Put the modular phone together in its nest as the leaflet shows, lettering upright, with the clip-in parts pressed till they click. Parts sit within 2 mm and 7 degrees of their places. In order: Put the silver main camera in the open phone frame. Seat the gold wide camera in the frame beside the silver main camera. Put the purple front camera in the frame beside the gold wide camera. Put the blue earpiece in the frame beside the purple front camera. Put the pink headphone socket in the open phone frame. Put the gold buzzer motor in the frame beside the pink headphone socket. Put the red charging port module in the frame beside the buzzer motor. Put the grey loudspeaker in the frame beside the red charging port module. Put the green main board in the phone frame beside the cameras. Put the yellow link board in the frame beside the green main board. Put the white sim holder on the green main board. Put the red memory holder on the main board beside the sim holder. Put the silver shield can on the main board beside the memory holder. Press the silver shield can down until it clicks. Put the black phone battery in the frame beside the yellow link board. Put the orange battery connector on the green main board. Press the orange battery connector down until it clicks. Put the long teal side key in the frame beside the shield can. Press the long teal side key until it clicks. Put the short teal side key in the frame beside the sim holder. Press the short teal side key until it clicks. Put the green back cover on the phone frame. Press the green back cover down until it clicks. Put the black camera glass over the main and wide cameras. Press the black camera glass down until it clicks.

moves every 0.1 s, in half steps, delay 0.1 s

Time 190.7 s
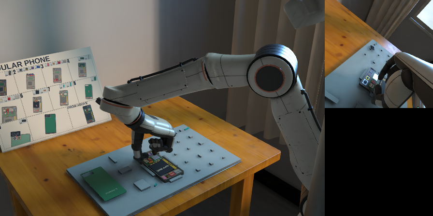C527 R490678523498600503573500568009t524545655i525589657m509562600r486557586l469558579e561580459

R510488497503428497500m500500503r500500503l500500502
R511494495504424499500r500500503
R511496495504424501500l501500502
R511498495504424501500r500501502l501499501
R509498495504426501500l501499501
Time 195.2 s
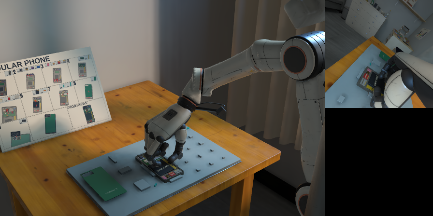C527 R500682517488599493421486441015t524541655i525593657m509562605r486556594l469555585e582575470

R499504498
R499502496
hold
R499500496
R497500497t501499501
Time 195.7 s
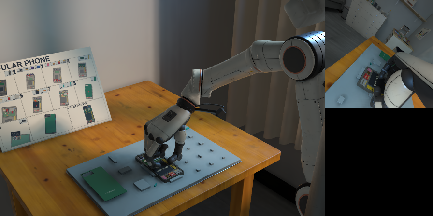C527 R500683516488599493421487440015t524541654i525593657m509562605r486556594l469555585e582575470

hold
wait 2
R502496499
R502490499
R499482502501500498500
R493474506506500492500
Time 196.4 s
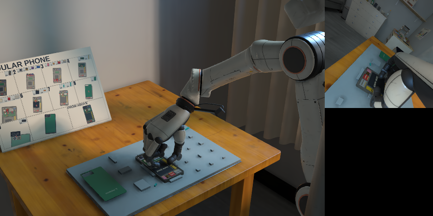C527 R499682516488599493421486440016t525540655i525593657m509562605r486556594l469555585e582575469

R490474509511500486500
R487478512512500484500
R490486509509500489500
hold
R500496500
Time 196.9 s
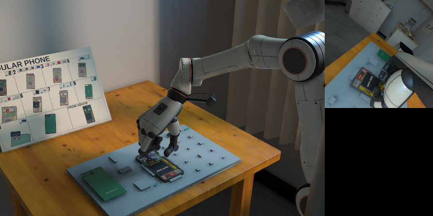C527 R497677519499600500420500440016t525540655i525593657m509562605r486556594l469555585e581575468

R502498499500500500500
R502498499
hold
R498500501
R494502500
R483506499499500502500
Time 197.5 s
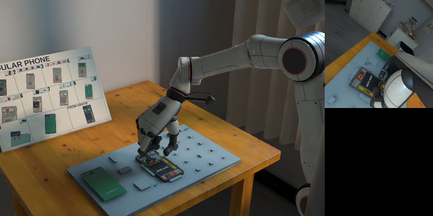C527 R496677519500600501420500440016t525540655i525593657m509562605r486556594l469555585e580575468

R471510500497500505500
R463512502497500505500
R463512500497500505500
R468512499497500505500
R479508500497500505500
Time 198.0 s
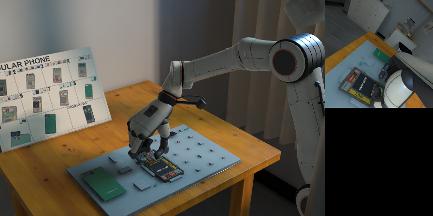C527 R488680519497600498420497440016t525540655i525593657m509562605r486556594l469555585e576577472

R490506501
R498510501
R502512499
R502510499
R502508499
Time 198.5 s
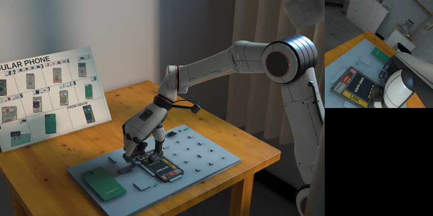C527 R484683519495600497420494440016t525540655i525593657m509562605r486556594l469555585e573579474

R502514499t499500500
R502518499t499500501
R504522499
R504524499t499499503
R501526498
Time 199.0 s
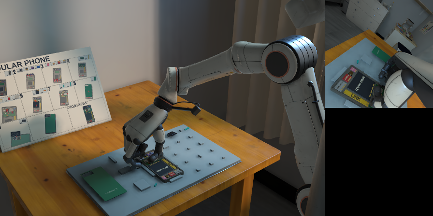C527 R485684520495600498420495440014t525542652i525593657m509562605r486556594l469555585e573579475

R501526498t499498505
hold
Rt499496506
Rt498496507
Rt498495507
R501522496t498495508
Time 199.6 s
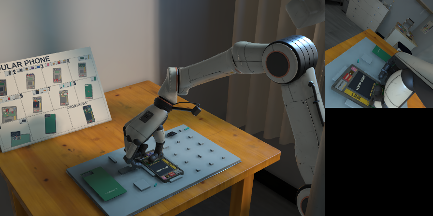C527 R485684520496600498420496440013t525543651i525593657m509562605r486556594l469555585e573579475

R501516496t498494508
R501508498t498493508
R499498498
R504490505499504502500t500502502i500495500
R513480515499510502500t500505499
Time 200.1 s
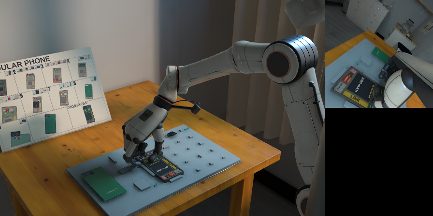C527 R484683519496600498420495440015t524541657i525593657m509562605r486556594l469555585e573579474

R524474533499522502500t501507497i501495500
R538474553500538500500i501495500
R550478571499552498500
R558484585501560498500t500501500
R564492592501566498500t500498499i500499499
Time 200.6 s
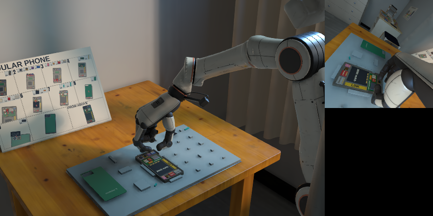C527 R494677533495600498405495470004t524548655i526585657m509562605r486556594l469555585e580576471

R565496594503568497500t500501499i500497499m500500498r500501498l501500498
R562498592503566497500t500499500i500499500m499500500r500501500l501500500
R563498596503568497500t500502499i500498499m500500499r500501499l501500499
R563498596503568497500t500502500i500501500m500500501r500500501l500500501
R563496594503566495500
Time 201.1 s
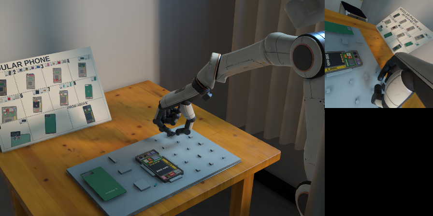C527 R511677559497600500406497533003t524548654i526583656m509562604r486557593l470555584e587574468

R559498589503562495500t500501501
R553498580503556497500
R541496563505546496500
R529496542505530496500
R514498521503516497500
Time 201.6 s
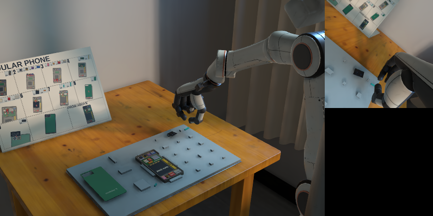C527 R524676580499600500433500575002t525549655i526584656m509562605r486557594l469555584e588574470

R506498507
R500498500
hold
hold
hold
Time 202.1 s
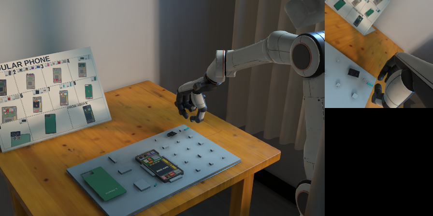C527 R526677582500600501437500577002t525549655i526584656m509562605r486557594l469555584e588574471

R496506495
R491518490500502500500
R488530489500504500500
R488534489
R493528492
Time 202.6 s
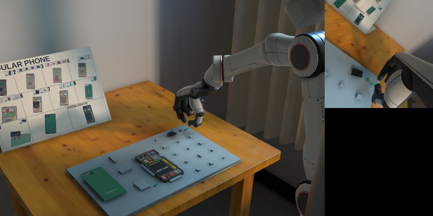C527 R523681580500600500438500578002t525549655i526584656m509562605r486557594l469555585e587575471

R499516496
R502508499
R502504499
hold
hold
